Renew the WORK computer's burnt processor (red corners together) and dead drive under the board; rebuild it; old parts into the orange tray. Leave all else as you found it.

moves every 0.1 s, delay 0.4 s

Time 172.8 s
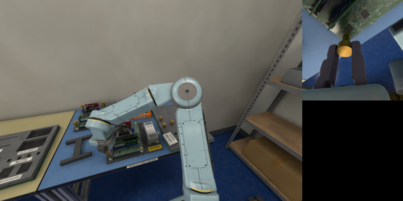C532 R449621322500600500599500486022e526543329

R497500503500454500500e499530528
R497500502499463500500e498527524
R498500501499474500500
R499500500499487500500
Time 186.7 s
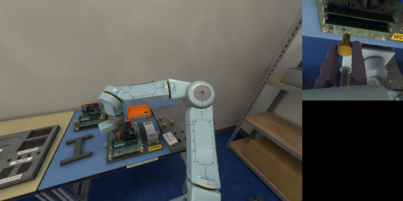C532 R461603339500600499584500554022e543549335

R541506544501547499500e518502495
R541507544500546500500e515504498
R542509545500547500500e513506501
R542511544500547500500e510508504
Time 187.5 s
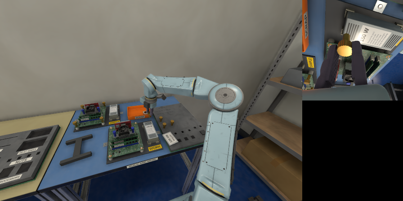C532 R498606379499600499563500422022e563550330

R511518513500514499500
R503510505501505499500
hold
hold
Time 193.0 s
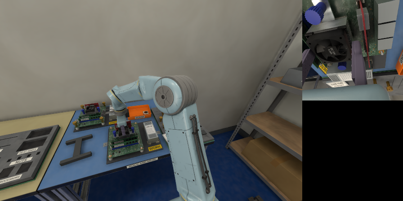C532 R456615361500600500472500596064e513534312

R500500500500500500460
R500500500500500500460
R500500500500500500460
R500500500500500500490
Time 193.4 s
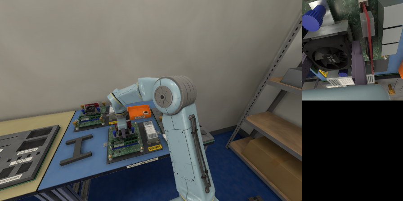C532 R456618361500600500472500596064e513535313

R500500500500500500490
R500500500500500500490
hold
hold
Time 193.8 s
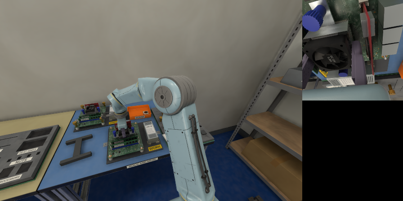C532 R456618360500600500472500596059e513535313

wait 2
R500495501
R500490501
R500482500
R498477499
R488475497
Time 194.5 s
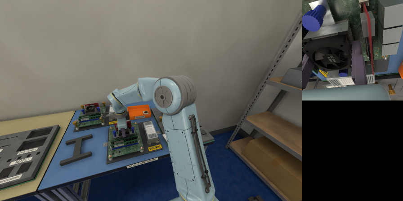C532 R456618360500600500472500596058e513535313

R476479494
R464486490e484507506
R456492489
R452496488
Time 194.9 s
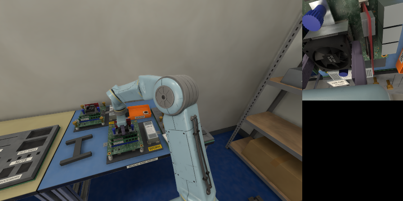C532 R456612361500600500472500596058e513533310

R451499487
R452501487
R452503488
R452505488
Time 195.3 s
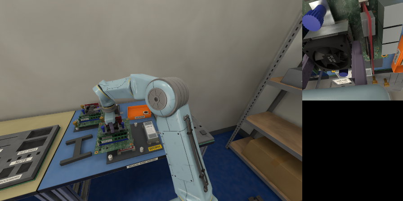C532 R441606357500600500472500596058e506536312

R453506488
R454509488
R459512489e466529502
R471513493
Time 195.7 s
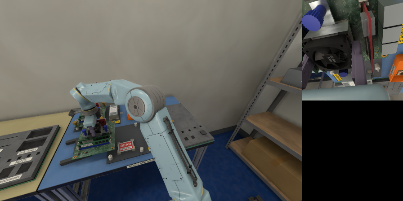C532 R419607351500600500472500596058e491544315

R484511496
R494505498
hold
R501498500
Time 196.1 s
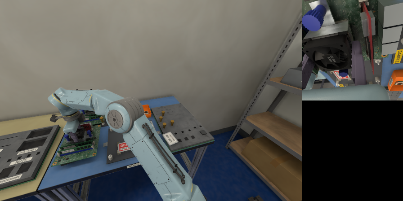C532 R399611346500600500472500596058e475556315

hold
hold
R501503500
R500509500
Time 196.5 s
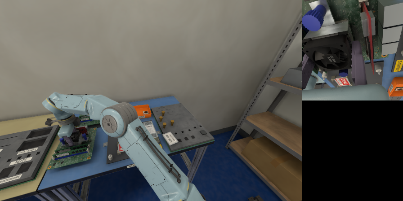C532 R395615345500600500472500596058e471560315

R500510500499500500500
R501507500
hold
R501500500
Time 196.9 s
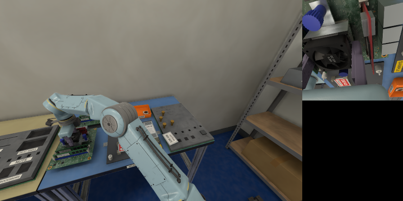C532 R395616345500600500472500596058e471560316

hold
R500500500
R500498500
hold
hold
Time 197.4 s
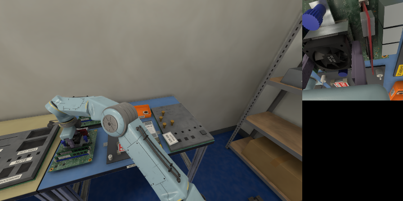C532 R395619346499600499472500596058e471561316

hold
R500498500
hold
hold
hold
R500498500500500500510
R500500500500500500505
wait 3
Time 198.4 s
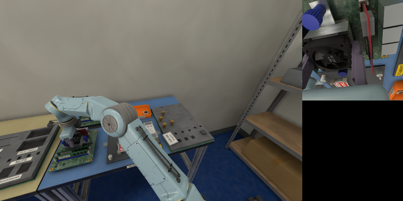C532 R395619346500600500472500596058e471561316

hold
R500500501
R500498502
R500490501
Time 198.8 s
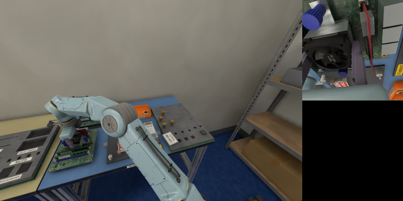C532 R395619346500600500472500596064e470561316

R500480500500500500503
R502473500
R507472500
R524481500
R542492500
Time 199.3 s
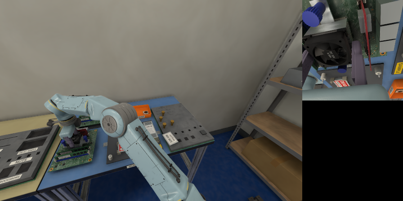C532 R395616346500600500472500596064e470561316

R553502501
R556508500e550467496
R558511500e548471494
R559514500e543475490
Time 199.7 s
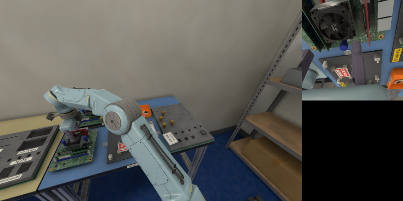C532 R402607346500600500472500596067e475555314

R559517500e539478488
R558519500e535482487
R554521500e529486488
R550523500500501500500e524490491
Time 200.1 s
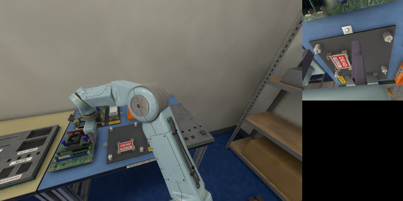C532 R427610346499600500472500596067e495540312

R536521500
R520517500
R507510500
R502504500
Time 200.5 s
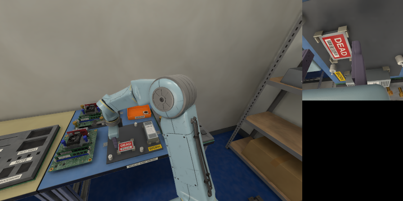C532 R452619347499600500472500596067e511532307

hold
hold
R500507501
R500515500
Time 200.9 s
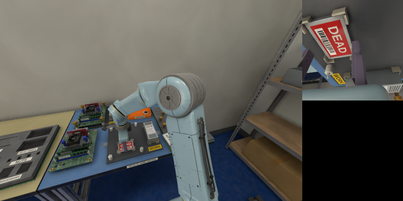C532 R460626346499600500473499596067e515531306

R500515498
R501509496
R501504497
hold
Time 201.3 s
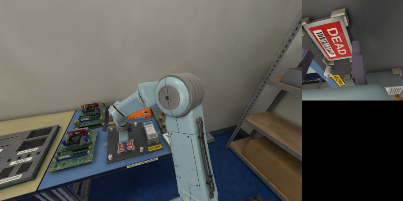C532 R460628347499600500473499596067e515531306

hold
R500500500500500500486
hold
hold
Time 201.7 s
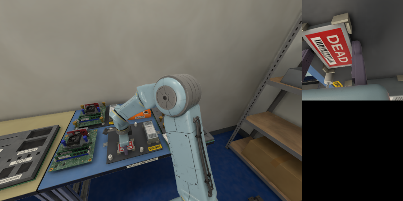C532 R460632346499600500473499596067e514532308

hold
R500500500500500500493
hold
hold
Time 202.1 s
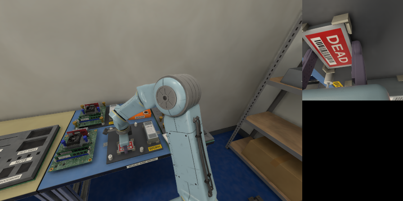C532 R460632346499600500473499596057e514532308

hold
R500495500
R500489500
R500480501
R500475504
